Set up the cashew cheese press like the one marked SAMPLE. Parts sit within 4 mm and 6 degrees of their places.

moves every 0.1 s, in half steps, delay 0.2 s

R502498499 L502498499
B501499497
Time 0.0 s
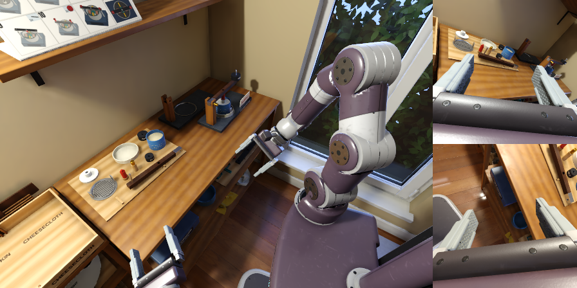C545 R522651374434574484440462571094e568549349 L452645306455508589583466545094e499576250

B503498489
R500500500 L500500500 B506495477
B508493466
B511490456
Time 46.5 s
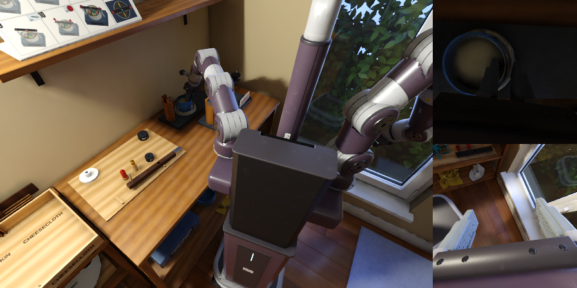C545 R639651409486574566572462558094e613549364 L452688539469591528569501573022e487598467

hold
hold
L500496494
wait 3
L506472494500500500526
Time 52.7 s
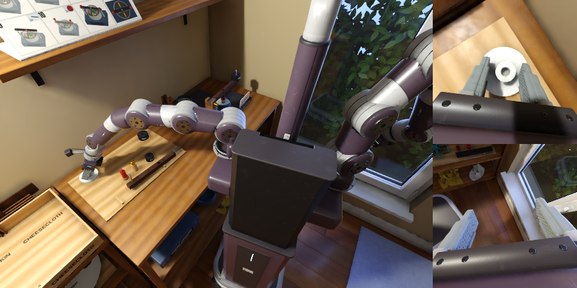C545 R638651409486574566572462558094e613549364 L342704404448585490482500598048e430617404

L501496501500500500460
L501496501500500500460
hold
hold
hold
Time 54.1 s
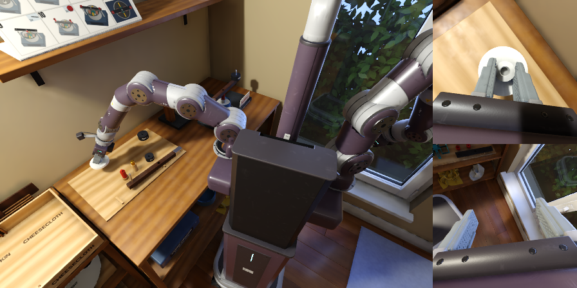C545 R638651409486574566572462558094e613549364 L361688417447585495492500600029e440590410

L598478564499516499500
L596478563499514499500
L596476563501514499500
L595476564501516499500
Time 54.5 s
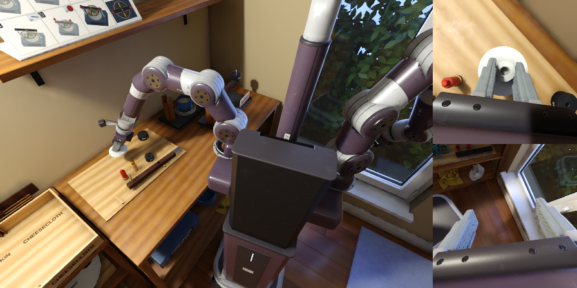C545 R638651409486574566572462558094e613549364 L381683430446584501502501600029e455582415

L593478563500516497500
L593478563500516497500
L593476563501514499500
L593476563501514499500
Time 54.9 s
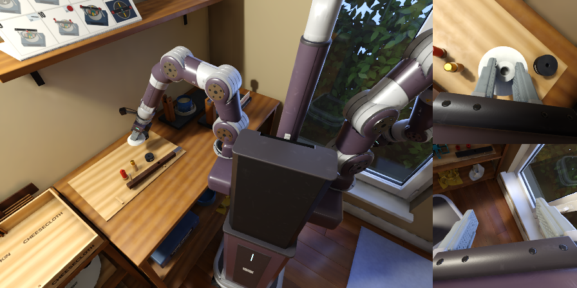C545 R638651409486574566572462558094e613549364 L398679442447585506512501599029e466577418

L595476562499516499500
L593476563499516499500
L592478564501516499500
L589480567501516499500
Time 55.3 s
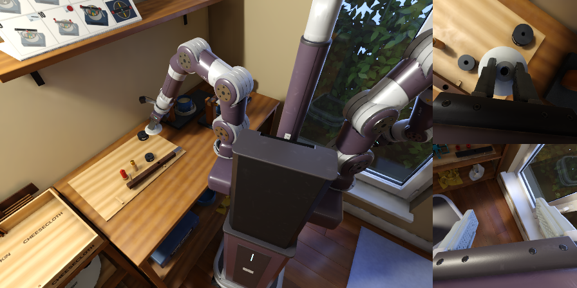C545 R639651409486574566572462558094e613549364 L420673457448585512524501597029e483570420

L585482574501516499500
L577486584500516497500
L567492591500516497500
L553500599501516499500
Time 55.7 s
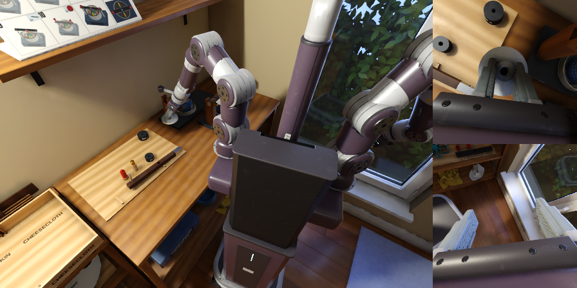C545 R639651409486574566572462558094e613549364 L438669473450585518535501594029e491567425

L540504606501516499500
L527508607500514500500
L516514609501514501500
L507518612503514500500
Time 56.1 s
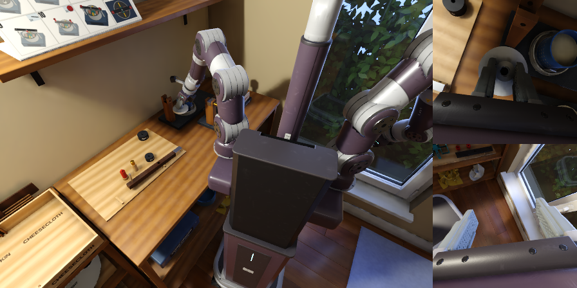C545 R639651409486574566572462558094e613549364 L446670495453585523545501590029e492570438

L503518610503512500500
L501518605503512500500
L499516598503512500500
L500510575503510500500
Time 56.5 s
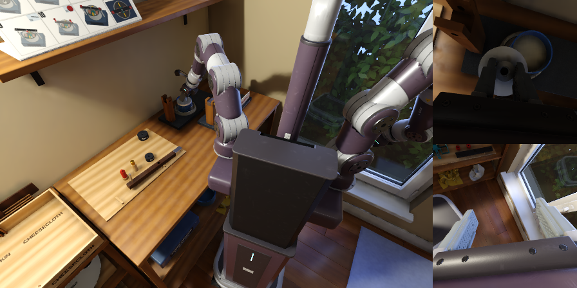C545 R639651409486574566572462558094e613549364 L447675518455585527552501585029e490580453

L500506550501506501500
L501500524
hold
hold
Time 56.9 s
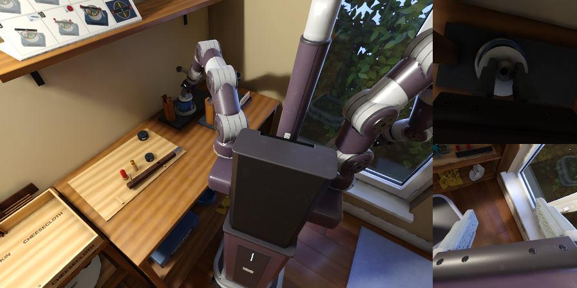C545 R639651409486574566572462558094e613549364 L447677530456585529556501583029e489587460

hold
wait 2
L500498497
L499498496
hold
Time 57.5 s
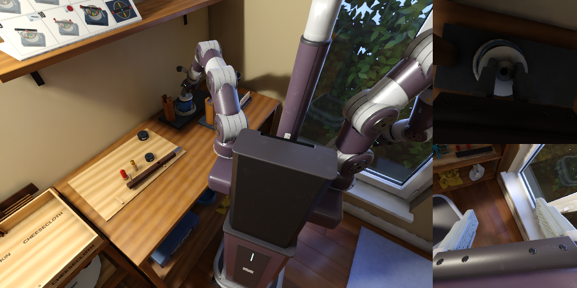C545 R639651409486574566572462558094e613549364 L447677530456585529556500583029e489587460

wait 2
L499498499
L496500498
L494502500501500501500
L493502501
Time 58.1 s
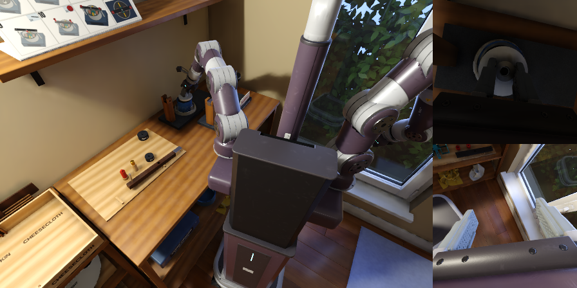C545 R639651409486574566572462558094e613549364 L447677530456585529556500583029e489587460

L492502500
L493504501503500500500
L493504501
L497506500
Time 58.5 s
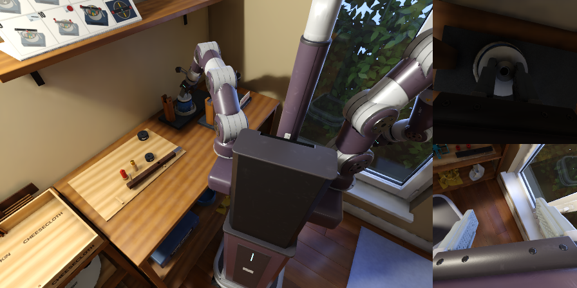C545 R639651409486574566572462558094e613549364 L445678531456585530556500583029e488589460

L499506499
L500508497
L500508497
L501508499
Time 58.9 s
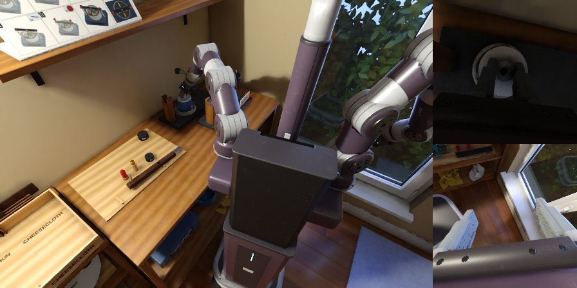C545 R639651409486574566572462558094e613549364 L444680531456584530556500583029e487590461

L501506499
L501506499
L500506497
L500508497
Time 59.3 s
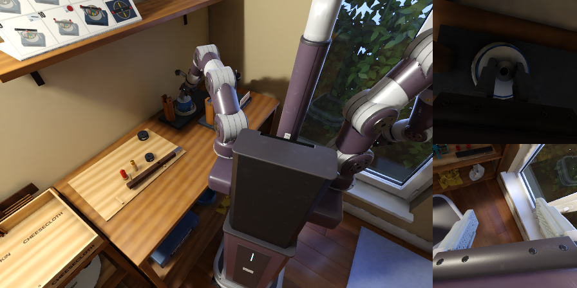C545 R639651409486574566572462558094e613549364 L444683531456584530556500583029e487592461

L500508497
L502508496
L502504496
hold
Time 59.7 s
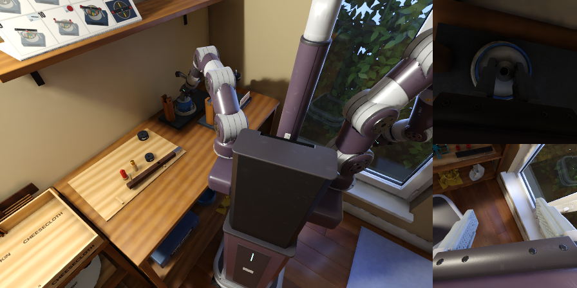C545 R639651409486574566572462558094e613549364 L444685531456584530556500583029e487593462

L500502497500500500500
hold
hold
L500498497
hold
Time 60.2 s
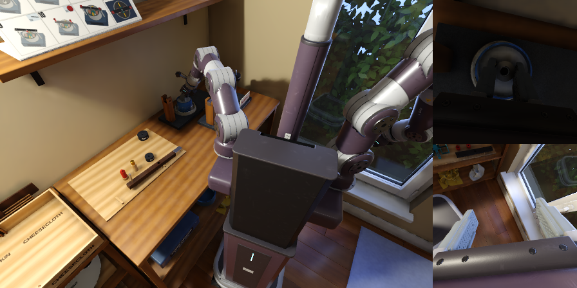C545 R639651409486574566572462558094e613549364 L444685531455584530556500583029e487594462

hold
hold
L500498500500500500519
hold
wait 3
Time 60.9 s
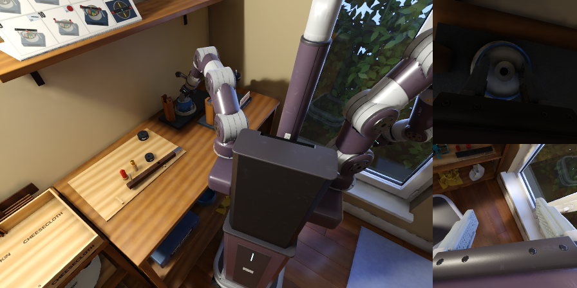C545 R639651409486574566572462558094e613549364 L444685531456584530556500583048e487594462

hold
L507474493
L512450486500498500500
L515438466500494500500
L515440444500490497500
L510460415499484496500
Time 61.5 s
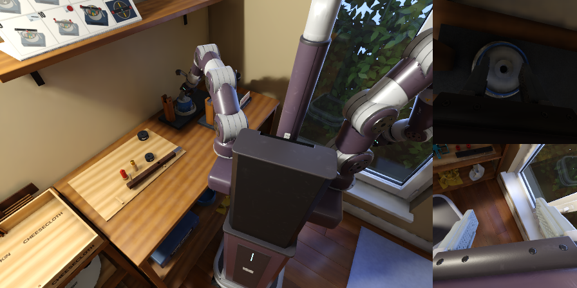C545 R639651409486574566572462558094e613549364 L446679530455584530555500583048e489586458

L502486393499476496500
L497498384499472496500
L493502382499472496500
L481504382499472496500
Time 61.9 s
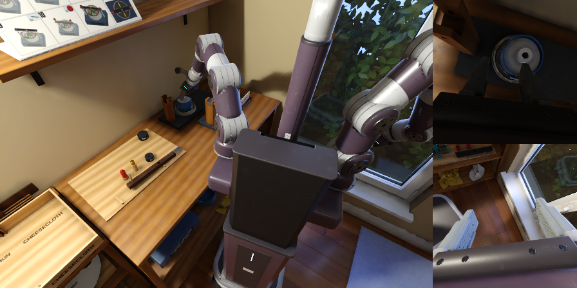C545 R639651409486574566572462558094e613549364 L447672511453585524544498590048e491575447

L470506385497470494500
L460510386497468494500
L454512391499470496500
L447514396499470496500
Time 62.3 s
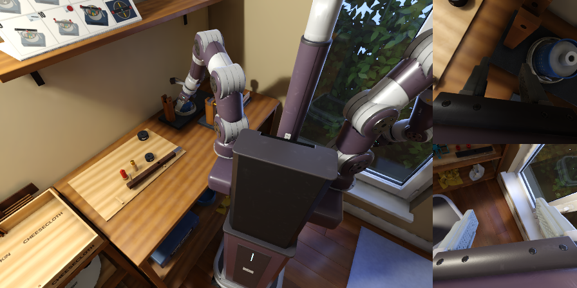C545 R639651409486574566572462558094e613549364 L444673490452587516527497596048e490571438

L440514400499470496500
L437514400499468496500
L437516402499470496500
L437516402499470496500
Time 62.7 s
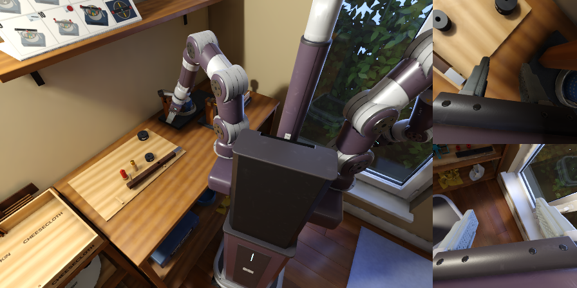C545 R639651409485574566572462558094e613549364 L431676465454588504502496600048e482570429

L436514401499470496500
L436514401499470496500
L436514401499470496500
L436514404497470497500
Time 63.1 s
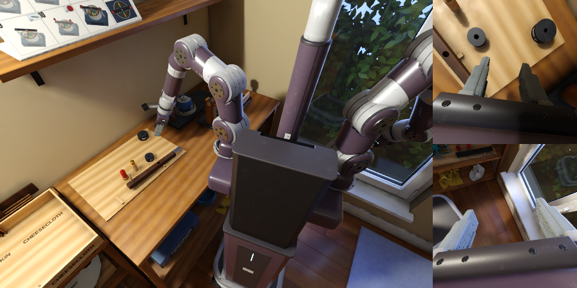C545 R639651409485574566572462558094e613549364 L418680444457590495481497598048e473571422

L436514404499470499500
L436514404500470497500
L438512404499470496500
L441512407497472497500
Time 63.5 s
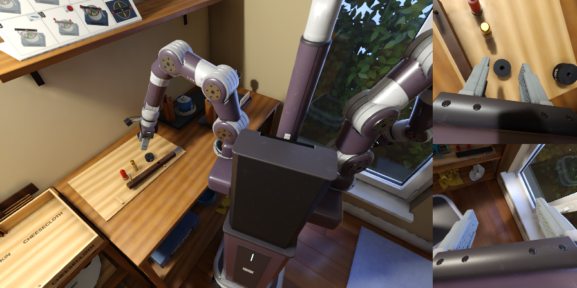C545 R638651409485574566572462558094e613549364 L404683424463592486460498592048e461574415

L445512414499474499500
L456508431499480499500
L471504456499486499500
L486502477
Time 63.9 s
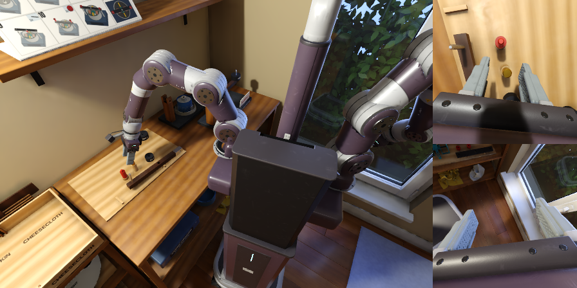C545 R638651409486574566572462558094e613549364 L392686405469593479443500582048e451578408

hold
L501498499
hold
hold
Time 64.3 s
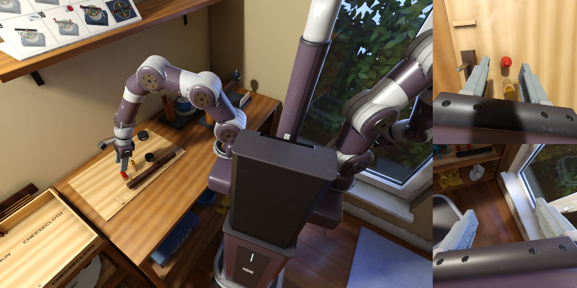C545 R638651409486574566572462558094e613549364 L389687401471593477439500579048e450580407

hold
L501498501
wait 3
L499518501500498500494
L496538501
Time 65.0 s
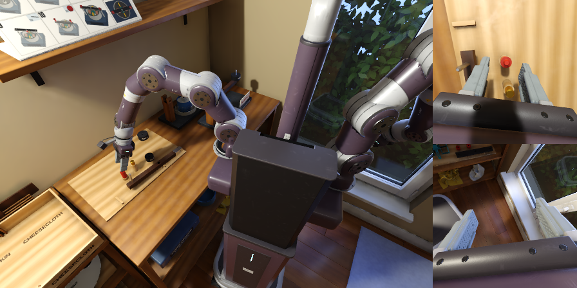C545 R638651409486574566572462558094e613549364 L389687401471593477439500579048e450580407

L494544500501500501500
L493540498
L496536496
L496532496
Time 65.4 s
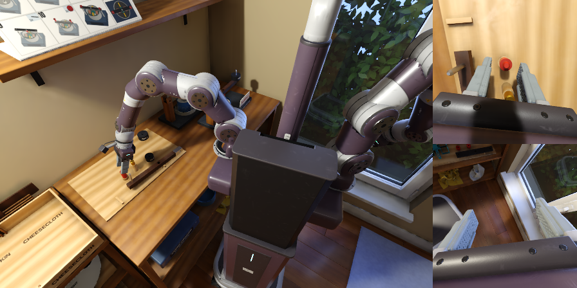C545 R638651409486574566572462558094e613549364 L388695401471593477439500579042e446587407

L496530496
L497526497
L499514499
hold
